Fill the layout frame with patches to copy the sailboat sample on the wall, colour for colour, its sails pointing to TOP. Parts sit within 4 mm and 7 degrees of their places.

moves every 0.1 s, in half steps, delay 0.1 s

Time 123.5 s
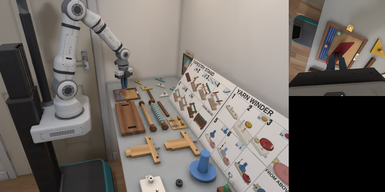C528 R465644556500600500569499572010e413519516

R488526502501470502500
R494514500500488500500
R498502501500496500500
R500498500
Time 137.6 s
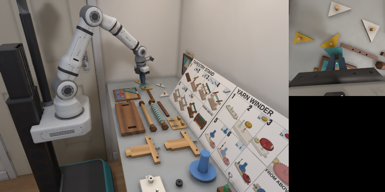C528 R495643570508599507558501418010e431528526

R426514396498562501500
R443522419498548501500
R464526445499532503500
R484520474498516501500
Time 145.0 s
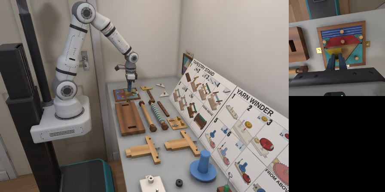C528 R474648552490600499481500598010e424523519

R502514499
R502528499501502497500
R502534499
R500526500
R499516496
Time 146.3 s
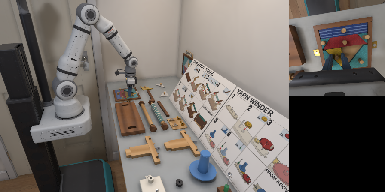C528 R474655552491600499482499598025e428525521

R500496500
R500484500
R504468500
R516446502500506500500
R536434505499516498500
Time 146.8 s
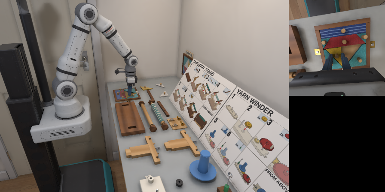C528 R474652552491600499482499598025e426524520

R572444509499532496500
R603466512500546496500
R625488514500556496500
R630498515498560494500
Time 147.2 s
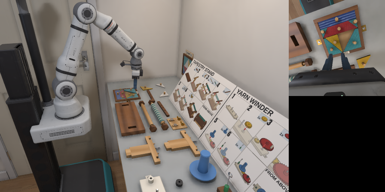C528 R487641553493600501502499600025e427524518

R632502514498560494500
R632504514498558494500
R630512515498558494500
R619522514495554493500
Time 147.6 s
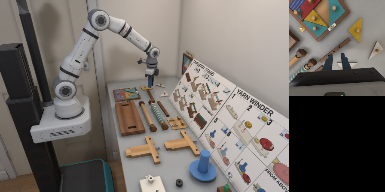C528 R513641556497600502542500591025e443533522

R590538511496542495500
R558546506499526496500
R527532503499512498500
R510514503
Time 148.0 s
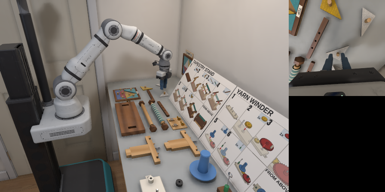C528 R531646558499600500566501575025e456545526

R501500502
hold
hold
R500518494
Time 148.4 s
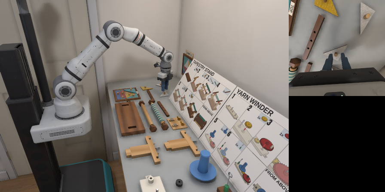C528 R533649558500600500568500573025e458547527

R498534490501500497500
R498538490
R499526498500500500475
R500512500
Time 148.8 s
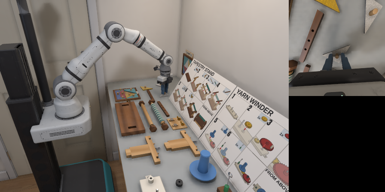C528 R533654557501600500568499573025e459548526

R500504500500500500500
hold
R500496500
R500482500
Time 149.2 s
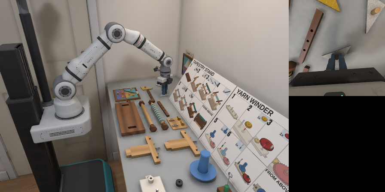C528 R533656557500600500568499573010e460549527

R498464501500502500500
R484444502500512500500
R463440504500528500500
R425450505500556500500
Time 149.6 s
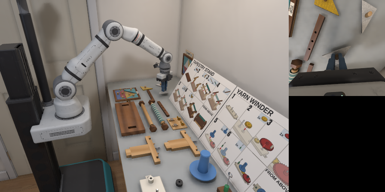C528 R532648557500600500572499570010e457546526

R391468507500580500500
R369486510498594501500
R363496512499598503500
R362500510499600503500
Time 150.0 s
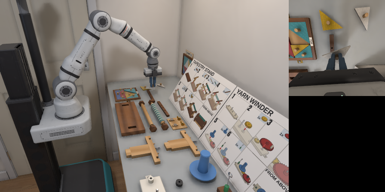C528 R513643558501600500595499530010e442533524

R362500510501602502500
R364506509500600500500
R375514509498594501500
R404524507499570503500
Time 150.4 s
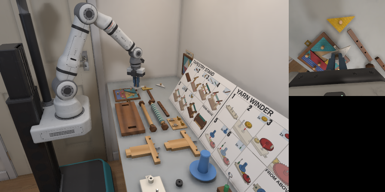C528 R483644561501600500589499454010e426524522

R439528504501546502500
R471522503501522502500
hold
hold
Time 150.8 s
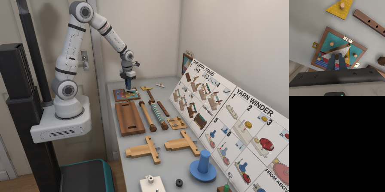C528 R472648562500600500572500431010e420522522

hold
hold
R502514499
R502528499
R502532499
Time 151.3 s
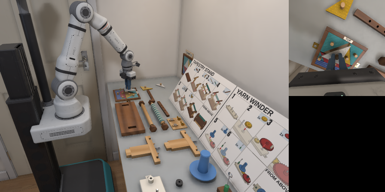C528 R472648562500600500572500431010e421523522

R500526500501500497500
R500518500
R500512500500500500515
hold
